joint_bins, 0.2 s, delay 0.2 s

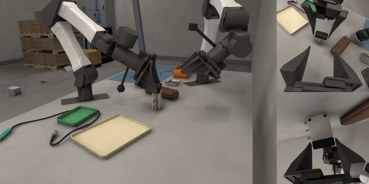R joints 42 -30 156 -6 77 -4, 264 -67 80, 47 73 -49, -83 56 5, 74. L joints 24 18 96 70 44 84, 301 23 152, -34 -64 -69, -88 48 -1, 75. Camera 937 -391 319, -88 34 -32, 36 93 -2

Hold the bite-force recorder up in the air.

128 125 128 130 128 128 253 128 128 128 128 128 128 255
